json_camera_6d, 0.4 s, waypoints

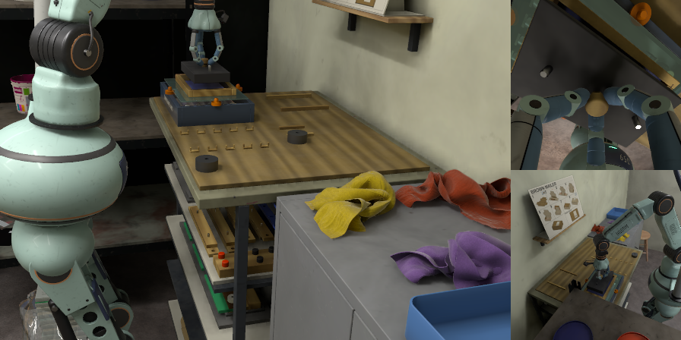R -152 -326 1704, -3 93 37, 38 35 -85, 16, tips 0 -16 146, 15 9 146, -14 8 146. Base. Camera 495, 3 -93 -37
{"arm": {"position": [-0.152, -0.326, 1.704], "rotation": [0.923, -0.114, 0.366, 0.383, 0.351, -0.855], "gripper": 0.016, "thumb": [0.000, -0.016, 0.146], "index": [0.015, 0.009, 0.146], "middle": [-0.014, 0.008, 0.146]}, "base": [0.000, 0.000, 0.000]}

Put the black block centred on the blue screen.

{"arm": {"position": [-0.153, -0.317, 1.709], "rotation": [0.920, -0.110, 0.376, 0.390, 0.352, -0.851], "gripper": 0.025, "thumb": [0.000, 0.014, 0.127], "index": [-0.020, -0.011, 0.116], "middle": [0.022, -0.013, 0.115]}, "base": [0.000, 0.000, 0.000]}
